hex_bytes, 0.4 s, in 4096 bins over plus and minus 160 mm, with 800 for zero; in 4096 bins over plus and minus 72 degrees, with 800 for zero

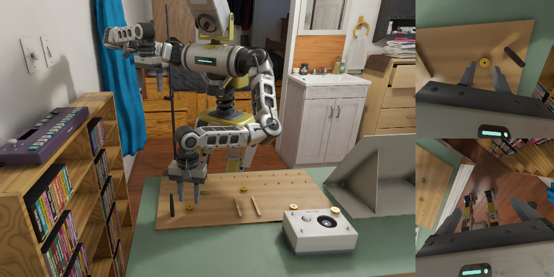R -235 242 1084, 0 100 0, -78 0 63, 110. L -62 517 711, 0 100 0, -98 0 20, 38. Base. Camera 569, 0 40 92, 100 0 0

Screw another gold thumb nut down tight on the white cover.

8008008008008008000008097F191C8007FF849A67800800800
